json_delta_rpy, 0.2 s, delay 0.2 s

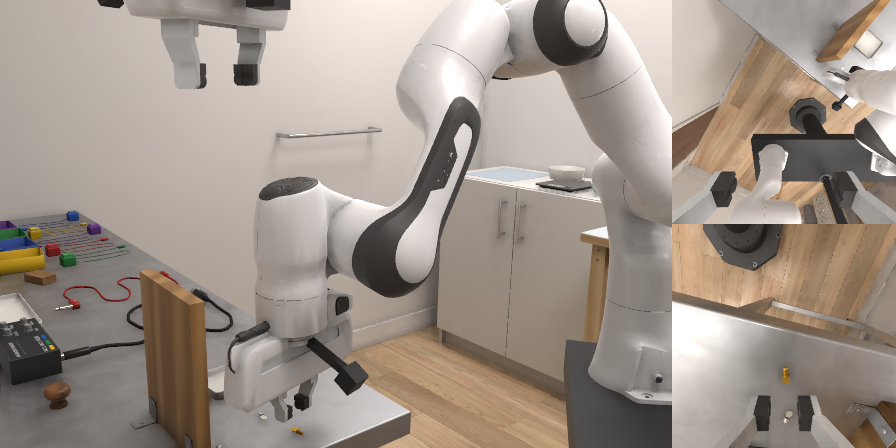R 515 60 37, 0 0 -100, 37 93 0, 22. L 481 293 449, 0 0 -100, 0 -100 0, 80. Camera 243 760 452, 29 -93 -23, -96 -30 0

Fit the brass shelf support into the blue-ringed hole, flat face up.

{"right": {"position": {"x": 0.0, "y": 0.1, "z": 0.0}, "rotation": {"roll": 0.1, "pitch": 0.1, "yaw": 0.0}, "grip": 0.24}, "left": {"position": {"x": 0.0, "y": 0.1, "z": 0.0}}}
